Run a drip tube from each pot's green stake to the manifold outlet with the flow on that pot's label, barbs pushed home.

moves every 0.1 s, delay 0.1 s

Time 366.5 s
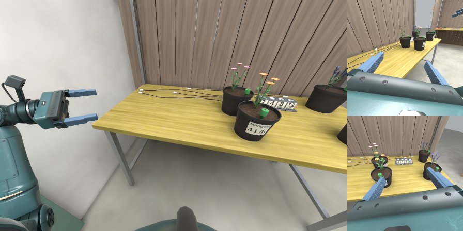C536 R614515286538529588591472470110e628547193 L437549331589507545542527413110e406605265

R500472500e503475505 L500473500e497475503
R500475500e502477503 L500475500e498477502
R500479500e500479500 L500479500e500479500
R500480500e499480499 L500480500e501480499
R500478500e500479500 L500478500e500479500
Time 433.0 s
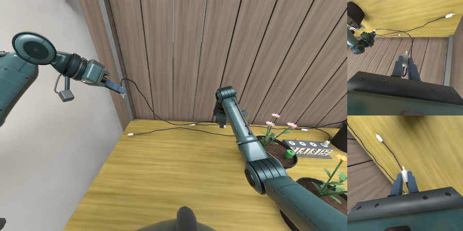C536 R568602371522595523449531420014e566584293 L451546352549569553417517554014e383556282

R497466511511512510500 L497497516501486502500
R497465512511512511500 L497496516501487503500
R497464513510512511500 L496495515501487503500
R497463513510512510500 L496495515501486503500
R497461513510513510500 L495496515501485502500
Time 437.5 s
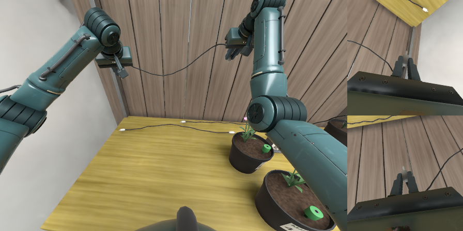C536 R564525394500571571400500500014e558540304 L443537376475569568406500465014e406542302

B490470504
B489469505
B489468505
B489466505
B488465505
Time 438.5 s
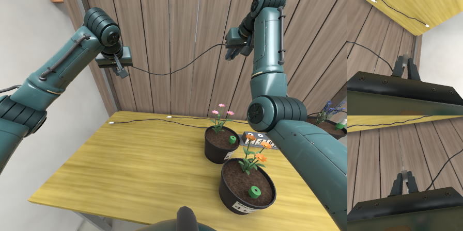C536 R564525394500571571400500500014e558540304 L443537376475569568406500465014e406542303

B486460506
B486460506
B486459506
B487459506
B486459506
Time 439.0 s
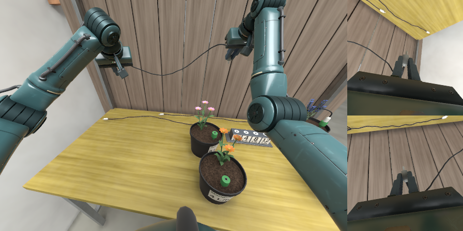C536 R564525394500571571400500500014e558540304 L443537376475569568406500465014e406542303

B486459506
B486458506
B486458506
B486459506
B486460506
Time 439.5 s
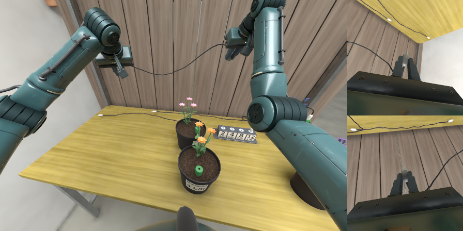C536 R564525394500571571400500500014e558540304 L443537376474569568406500465014e406542302

B487460506
B487460506
B487461506
B487461506
B487462506
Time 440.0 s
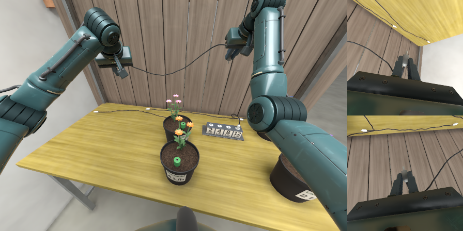C536 R564525394500571571400500500014e558540304 L443537376475569568406500465014e406542303

B487463506
B488464506
B488465505
B489467505
B489468505
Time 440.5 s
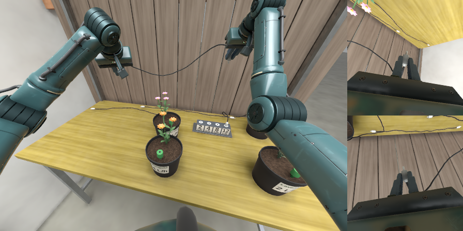C536 R564525394500571571400500500014e558540304 L443537376474569568406500465014e406542303

B489469505
B490470504
B490471504
B491473504
B491475504
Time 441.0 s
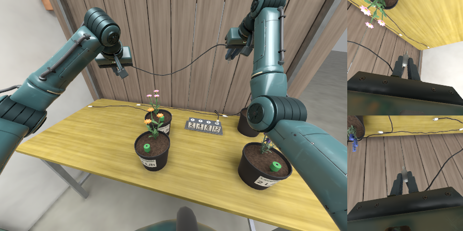C536 R564525394500571571400500500014e558540304 L443537376474569568406500465014e406542303

B492476504
B493477504
B493479503
B493482502
B494484502
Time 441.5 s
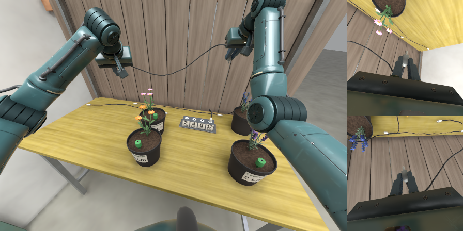C536 R564525394500571571400500500014e558540304 L443537376474569568406500465014e406542302

B495485503
B496486502
B496489502
B497491501
B498493501
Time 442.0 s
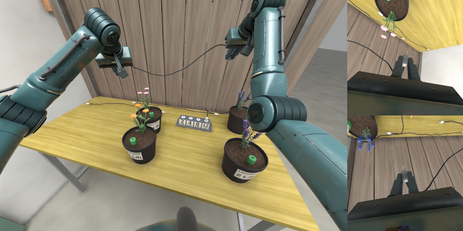C536 R564525394500571571400500500014e558540304 L443537376474569568406500465014e406542303

B498495501
B499497501
hold
hold
hold
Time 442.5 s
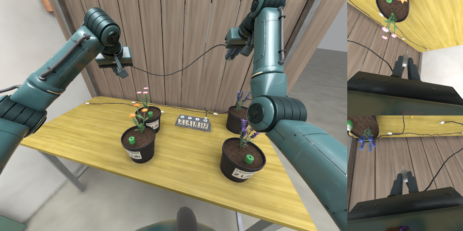C536 R564525394500571571400500500014e558540304 L443537376475569568406500465014e406542302

hold
hold
R498506501 L502503502501499500500
R496513502501500500500 L505507506502499499500
R494524505502501500500 L511512510503498499500
R491533506502501500500 L515515512504497499500
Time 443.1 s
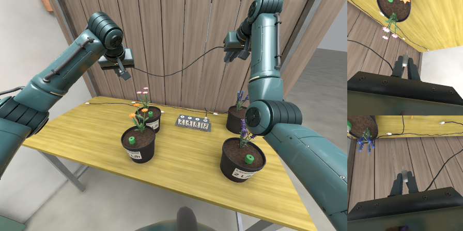C536 R563530395500569572400500500014e557546304 L445540378474567569407502463014e408544303

R489541507502501500500 L520517513505495499500
R488544508503501500500 L522517513506494499500
R488546509503501500500 L525517511505494500500
R487545508503501500500 L525515509504494500500
R488541507 L523514506504493500500
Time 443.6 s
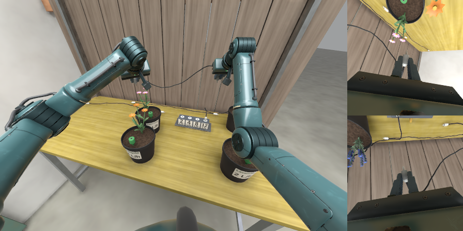C536 R556553399502566575400500502014e553566301 L457549384467561572411506454014e418548308

R490537506502501500500 L520513504503493500500
R492527505 L514509503502495501500
R495517503501500500500 L509505502501497501500
R498508501 L504502501
hold
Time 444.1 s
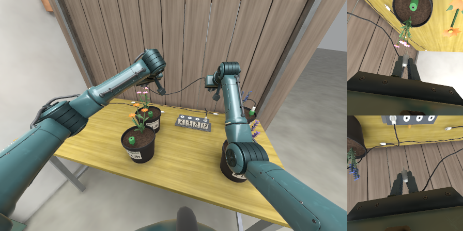C536 R553566401503564577400501503014e551574298 L464553386460558571415507447014e426550310

R500500500
hold
hold
hold
hold
Le505511500
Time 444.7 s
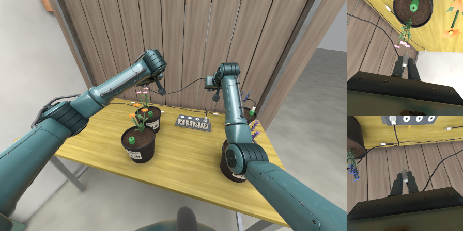C536 R553566401503564576400500503014e551574298 L464553386461558571415507447014e426550310

Le512522500
Le519528500
Le522528499
L500500500e524528497
Le526525496
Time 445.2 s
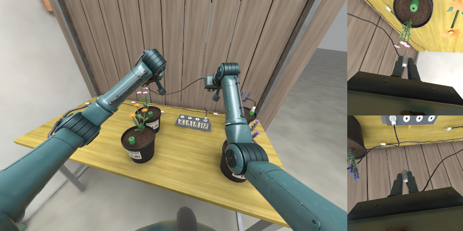C536 R553566401503564576400501503014e551574298 L464553386461559571415507447014e436563310

Le527523495
Le529521494
Le531518493
Le533517491
L500499500e534514490
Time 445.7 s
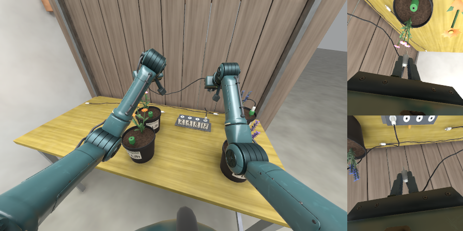C536 R553566401503564576400501503014e551574298 L463553386461559571415507447014e452574306

Le527509492
L500500500
hold
hold
hold
